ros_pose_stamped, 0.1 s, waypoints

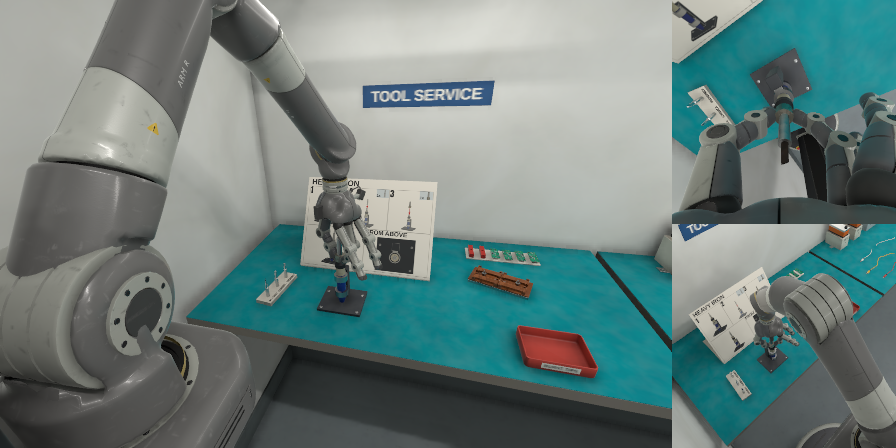R 593 -82 162, -1 -1 -100, -52 -85 1, 16, tips 0 -21 174, 30 104 171, 0 18 177, -30 108 170. Base. Camera -97 -284 590, 87 26 -43, 26 -96 -5
pose: {position: {x: 0.5934, y: -0.0820, z: 0.1616}, orientation: {x: 0.962, y: -0.272, z: -0.002, w: 0.005}}
gripper: {position: 0.0163}
thumb: {thumb_x: 0.0000, thumb_y: -0.0214, thumb_z: 0.1744}
index: {index_x: 0.0303, index_y: 0.1038, index_z: 0.1713}
middle: {middle_x: 0.0000, middle_y: 0.0182, middle_z: 0.1766}
ring: {ring_x: -0.0303, ring_y: 0.1078, ring_z: 0.1702}
base: {forward: 0.0000, left: 0.0000, turn_left: 0.000}

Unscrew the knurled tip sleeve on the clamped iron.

pose: {position: {x: 0.5956, y: -0.0822, z: 0.1625}, orientation: {x: 0.998, y: 0.058, z: 0.002, w: 0.000}}
gripper: {position: 0.0019}
thumb: {thumb_x: 0.0000, thumb_y: 0.0114, thumb_z: 0.1574}
index: {index_x: 0.0303, index_y: 0.0968, index_z: 0.1753}
middle: {middle_x: 0.0000, middle_y: -0.0298, middle_z: 0.1466}
ring: {ring_x: -0.0303, ring_y: 0.1020, ring_z: 0.1735}
base: {forward: -0.0002, left: 0.0000, turn_left: -0.001}
